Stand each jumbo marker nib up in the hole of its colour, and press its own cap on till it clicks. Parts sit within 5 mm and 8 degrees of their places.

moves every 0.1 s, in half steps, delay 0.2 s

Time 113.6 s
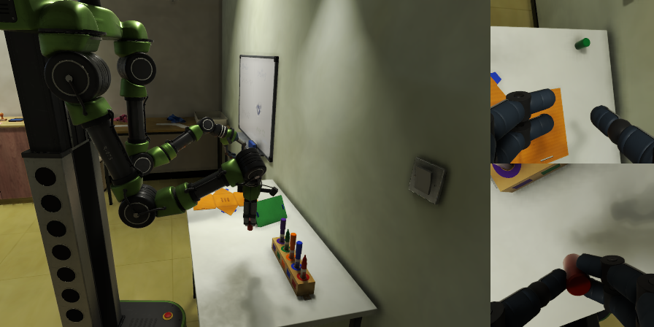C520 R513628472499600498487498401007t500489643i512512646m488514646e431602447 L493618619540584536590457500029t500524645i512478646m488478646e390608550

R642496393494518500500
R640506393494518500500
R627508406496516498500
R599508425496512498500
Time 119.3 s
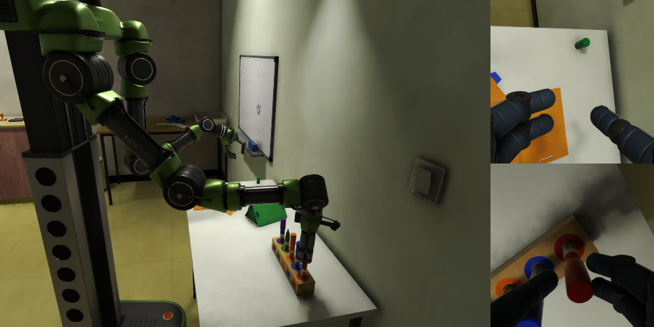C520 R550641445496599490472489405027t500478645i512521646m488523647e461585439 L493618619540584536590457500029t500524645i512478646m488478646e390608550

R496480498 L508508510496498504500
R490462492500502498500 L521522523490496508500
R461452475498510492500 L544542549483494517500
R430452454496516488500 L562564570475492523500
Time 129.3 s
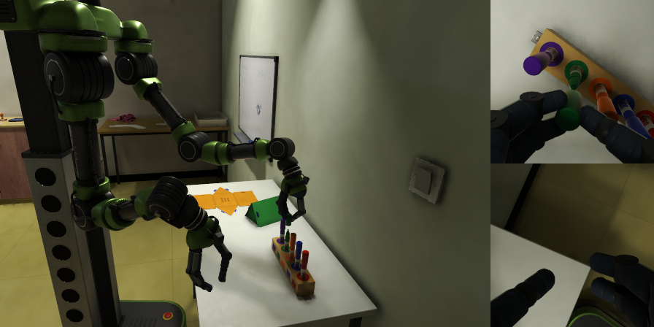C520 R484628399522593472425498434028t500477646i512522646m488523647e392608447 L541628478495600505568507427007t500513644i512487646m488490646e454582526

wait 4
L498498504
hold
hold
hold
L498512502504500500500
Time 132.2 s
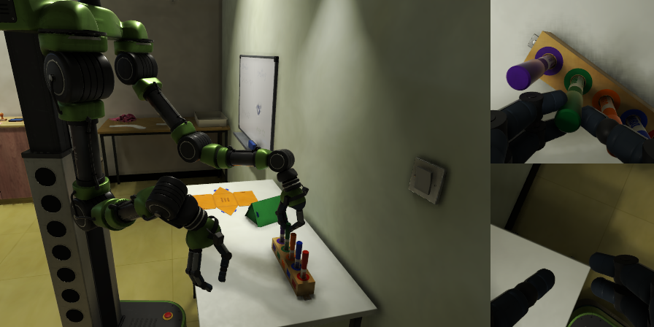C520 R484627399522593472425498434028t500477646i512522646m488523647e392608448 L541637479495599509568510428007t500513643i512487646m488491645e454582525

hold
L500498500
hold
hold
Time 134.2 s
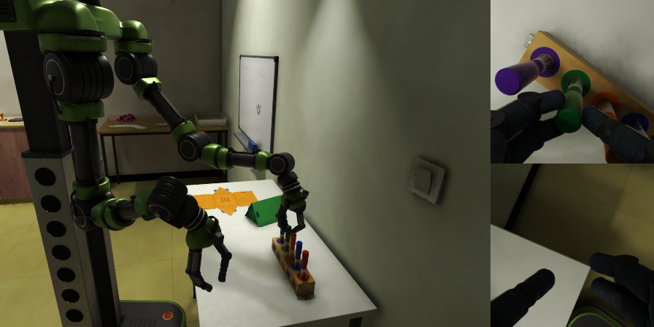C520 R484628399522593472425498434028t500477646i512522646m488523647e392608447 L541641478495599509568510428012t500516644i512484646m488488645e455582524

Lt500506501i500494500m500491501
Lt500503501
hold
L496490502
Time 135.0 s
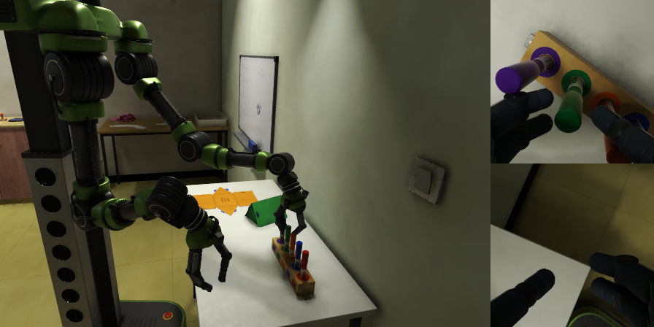C520 R484628399522593472425498434028t500477646i512522646m488523647e392608447 L541639479495599509568510428031t500525645i512476647m488477646e454582525

L425428575503500482500
L405450593505500478500
L394476606507500474500
L390504608509500474500
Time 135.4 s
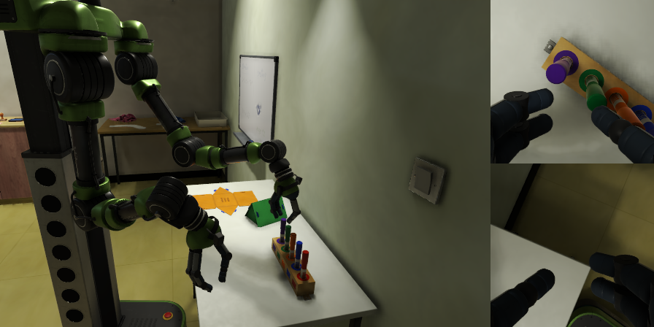C520 R484628399522593472425498434028t500477646i512522646m488523647e392608448 L534628486503599511569506428031t500525645i512476647m488477646e442593531

L393528604509500474500
L409540589507498478500
L430540566505500484500
L455530544504500490500
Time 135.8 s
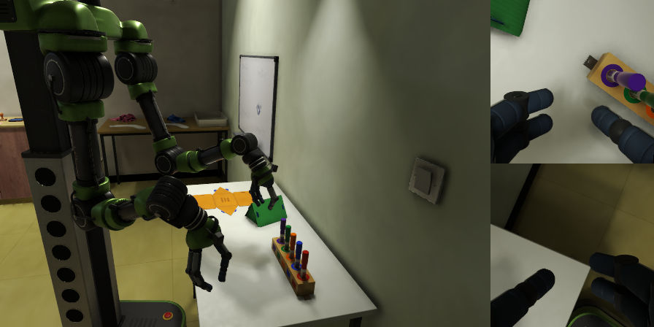C520 R484628399522593472425498434028t500477646i512522646m488523647e392608447 L519627501516598514569499428031t500525645i512476647m488477646e425603540

L477518523502500494500
hold
hold
hold
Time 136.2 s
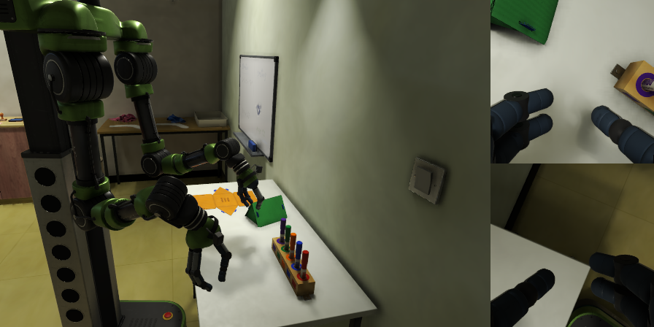C520 R484628399522593472425498434028t500477646i512522646m488523647e392608447 L511633510524596516569495428031t500525645i512476647m488477646e410607547

hold
hold
hold
L496500500
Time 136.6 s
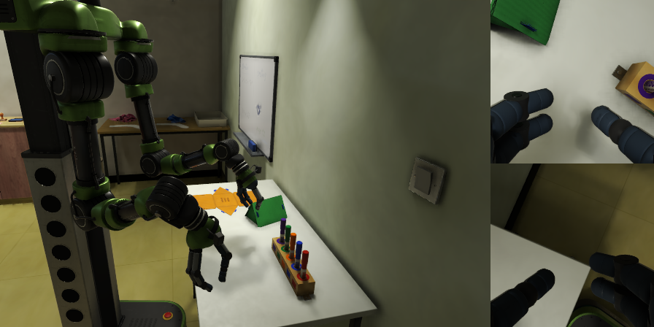C520 R484628399522593472425498434028t500477646i512522646m488523647e392608447 L510633510524596516569495428031t500525645i512476647m488477646e410607547

hold
hold
hold
hold
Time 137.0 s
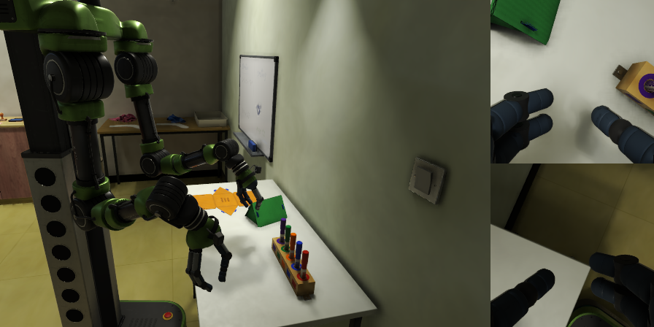C520 R484628399522593472425498434028t500477646i512522646m488523647e392608447 L510633510524596516569495428031t500525645i512476647m488477646e410607547

done
